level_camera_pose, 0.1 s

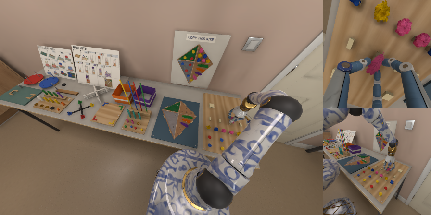R 546 726 427, -1 100 1, -97 -1 24, 27, tips 0 -25 147, 17 11 146, -17 10 146. Base. Camera 1520, 0 80 60, 100 0 0
R637681357499600501403499524027t500500500i500500500m500500500 B500500500

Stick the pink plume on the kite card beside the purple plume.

R632679356499600501405499531012t500510496i493493496m506493496
